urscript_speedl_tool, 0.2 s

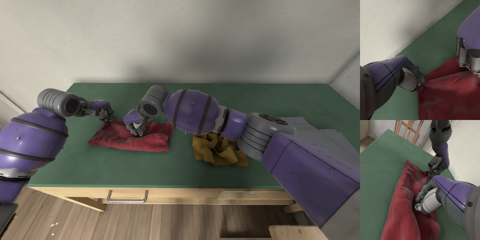R -170 450 325, 0 100 0, -91 0 41, 5, tips 15 37 124, 21 57 125, 4 57 125, -12 57 122. L -309 445 386, 0 100 0, -9 0 -100, 0, tips 15 -53 119, 24 -53 124, 5 -58 125, -13 -53 122. Base. Head 0 49. Camera 604, 0 75 66, 100 0 0

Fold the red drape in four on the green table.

speedl(in_tool([0.001, 0.005, 0.007, 0.00, 0.00, 0.00]), a=5) # right
rq_move(242) # right
set_thumb([0.000, 0.000, 0.000]) # right
set_index([0.000, 0.000, 0.000]) # right
set_middle([0.000, 0.000, 0.000]) # right
set_ring([0.000, 0.000, 0.000]) # right
speedl(in_tool([0.000, 0.000, 0.000, 0.00, 0.00, 0.00]), a=5) # left
rq_move(255) # left
set_thumb([0.000, 0.000, 0.000]) # left
set_index([0.000, 0.000, 0.000]) # left
set_middle([0.000, 0.000, 0.000]) # left
set_ring([0.000, 0.000, 0.000]) # left
set_base([0.000, 0.000, 0.00])
set_head([0.00, 0.00])
